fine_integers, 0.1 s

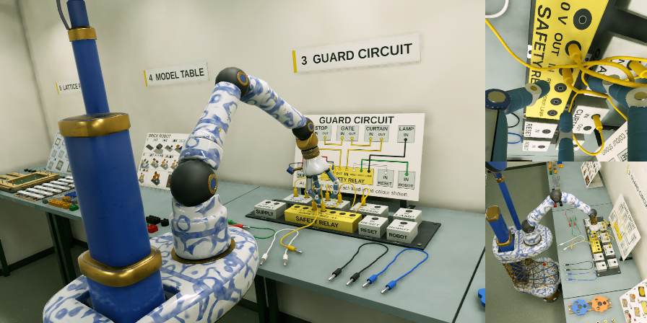R 615 -32 845, 12 -17 -98, 96 -23 16, 50, tips 0 -30 146, 34 18 146, -26 15 147. Base. Camera -553 -697 1322, 73 64 -24, 63 -77 -12
61461,-3203,84533,23149,17969,-110,5014,0,-3030,14648,3421,1814,14650,-2611,1514,14690,0,0,0

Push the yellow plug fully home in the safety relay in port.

61664,-3088,85951,23596,18455,1254,4858,0,-2976,14628,3020,1919,14750,-2639,1530,14707,-18,-5,-1
